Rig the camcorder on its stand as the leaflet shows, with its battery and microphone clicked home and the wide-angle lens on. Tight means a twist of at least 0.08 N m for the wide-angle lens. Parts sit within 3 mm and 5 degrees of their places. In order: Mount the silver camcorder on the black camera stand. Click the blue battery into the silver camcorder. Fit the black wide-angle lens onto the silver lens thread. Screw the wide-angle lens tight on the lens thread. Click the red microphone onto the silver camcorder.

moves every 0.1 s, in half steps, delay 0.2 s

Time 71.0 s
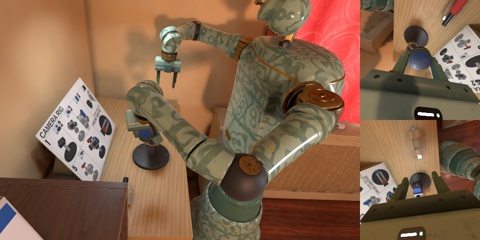C534 R497619481500600500600500505060e527568547 L486622395501588547405516473055e540583322

L522518561534450427500e497580544
L516514551542448423500e515590532
L511512534548448429500e531598523
L505510522552452438500e550600516
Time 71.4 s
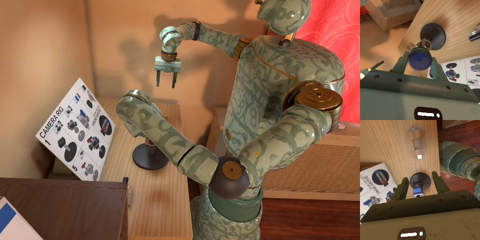C534 R497619481500600500600500505060e527568547 L490625407522570568437564455055e539598331

L502510510554454448500e562596514
L500514500551458458500e568592516
L498518492547464465500e569584518
L496524484541468473500e565572522
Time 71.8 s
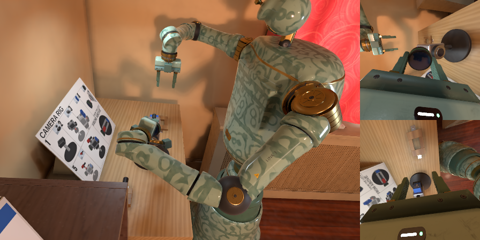C534 R497619481500600500600500505060e527568547 L490628410516530594482594472055e550618335

L499524480535472479500e559556522
L501522480528478487500e547542517
L502516486518486493500e532528513
L500508492508494496500
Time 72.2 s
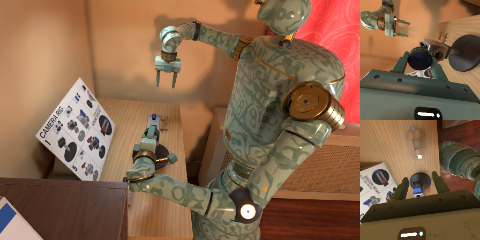C534 R497619481500600500600500505060e527568547 L490633406498504600501600496055e562630339

R500498500 L500502498
L502500500500500500500
hold
hold
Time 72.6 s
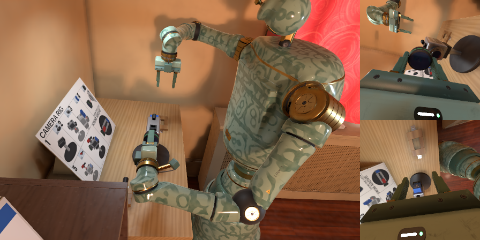C534 R497619481500600500600500505060e527568547 L490634405496500600503600500055e564632340

hold
L502526502
L502552504502498500500
L504566506
L504560508
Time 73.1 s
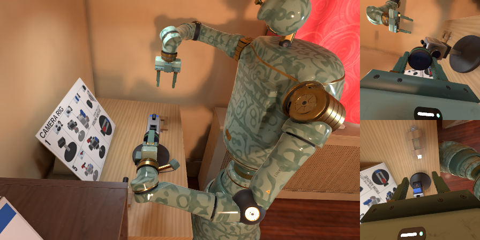C534 R497619481500600500600500505060e527568547 L490638405496500600503600500055e564632341

L502536512
L500512514
L500500516
L500498516
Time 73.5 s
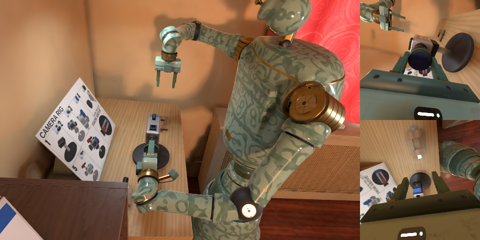C534 R497619481500600500600500505060e527568547 L490648407495499600503600501055e564633344

L500498514
L500498510500498508500
L502500506499498546500
L500500502498500580500
